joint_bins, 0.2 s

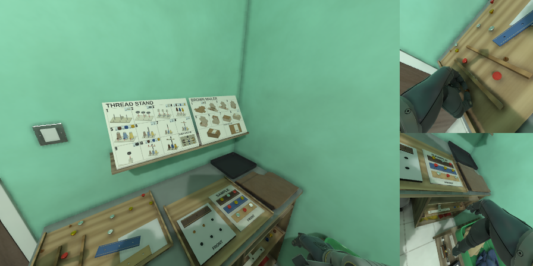R joints 93 15 -56 135 22 -101 -4, 345 -363 107, 5 -4 -100, 95 -31 6, 96, tips 15 -12 123, 21 106 124, 4 106 125, -13 107 122, -28 104 102. L joints 91 26 -49 98 36 -80 -23, 399 488 10, 0 0 -100, -98 -20 0, 0, tips 18 -35 106, 18 -56 108, 6 -43 71, -10 -40 63, -21 -40 57. Torso joints 533. Base. Camera 125 -9 636, 94 -10 -33, -10 -99 0

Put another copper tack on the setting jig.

128 128 128 128 128 128 128 255 128 128 128 128 128 128 128 128 128 128 128 128 128 128 128 120 135 129 141 130 114 141 1 127 129 128 128 127 128 128 128 127 128 128 126 128 127 127 128 128 128 128
